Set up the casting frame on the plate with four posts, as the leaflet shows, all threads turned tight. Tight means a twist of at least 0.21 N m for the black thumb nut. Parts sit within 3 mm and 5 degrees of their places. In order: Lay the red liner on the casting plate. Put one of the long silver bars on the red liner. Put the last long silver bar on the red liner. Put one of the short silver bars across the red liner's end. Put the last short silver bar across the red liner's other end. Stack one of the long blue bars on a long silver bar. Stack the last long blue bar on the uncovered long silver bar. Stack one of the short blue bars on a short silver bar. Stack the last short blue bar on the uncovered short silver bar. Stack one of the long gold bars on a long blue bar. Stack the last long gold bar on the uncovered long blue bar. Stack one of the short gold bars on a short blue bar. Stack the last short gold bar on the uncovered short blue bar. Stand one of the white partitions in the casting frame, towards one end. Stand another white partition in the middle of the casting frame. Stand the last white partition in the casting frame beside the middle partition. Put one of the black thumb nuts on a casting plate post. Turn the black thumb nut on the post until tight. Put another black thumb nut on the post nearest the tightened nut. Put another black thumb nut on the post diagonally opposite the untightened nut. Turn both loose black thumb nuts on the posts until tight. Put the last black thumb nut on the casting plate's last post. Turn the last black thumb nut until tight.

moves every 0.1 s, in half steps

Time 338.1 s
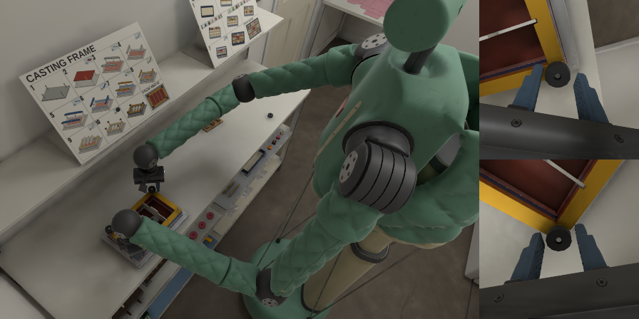C551 R443788431500600500402500482039e532716520 L441787365501600501544500410039e560767336

R502496500500388500500 L502496502498388502500
R502496500498388500500 L499496504498390502500
R504496501498386500500e471456503 L499494504498388502500
R504496503500388500500 L499494504498388502500
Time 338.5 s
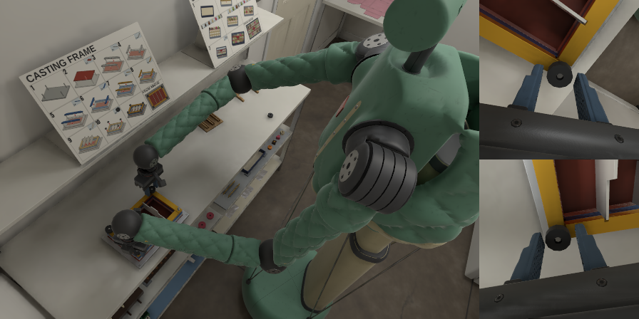C551 R443788430500600500448500414039e527707522 L441787365501600501596500473039e563768363

R502494502500400500496 L501494504498400500496
R502496500500446500500 L502494502498446500500
R502496500500484500500 L500494502498484502496
R504496499500498500496
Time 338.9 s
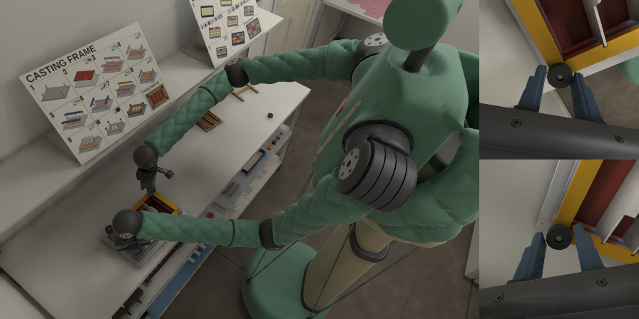C551 R443787431500600500503500400035e524702523 L442787365501600501595499530032e563766378

L500496500500502502496
R502498500500502500496
L498496500500500500496
R500498500500500500496
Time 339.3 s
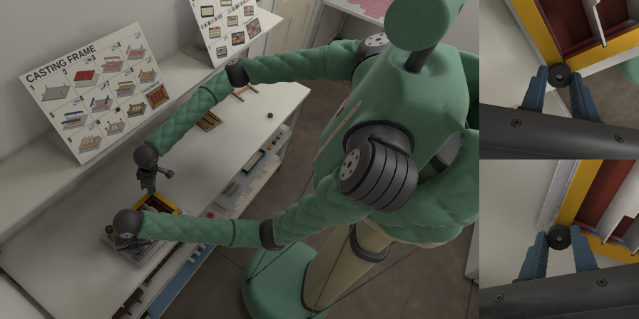C551 R443787431500600500502500400028e524702523 L442787365501600500595499530028e563766378

L498496500500500500496
hold
R502498500500514500500 L498496500500514502500
R502498500500556500500 L498496500500556502500e489510433
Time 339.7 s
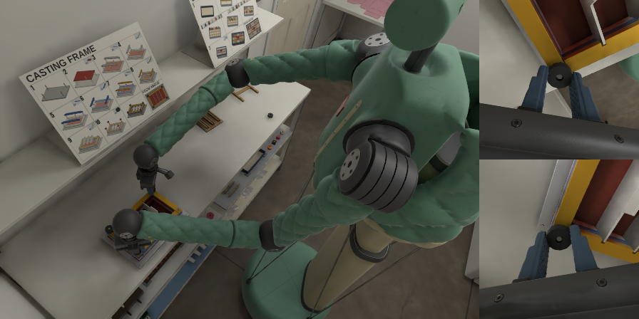C551 R443787431500600500493500400027e524702523 L442787365501600500598499521027e563766377

R500498500500594500500 L498496500500596502500
R500498498500610500500 L498496500500612502500
R500498498500614500500 L500496500500614502500
R500498500500614502500 L500496500500614502500e476492372
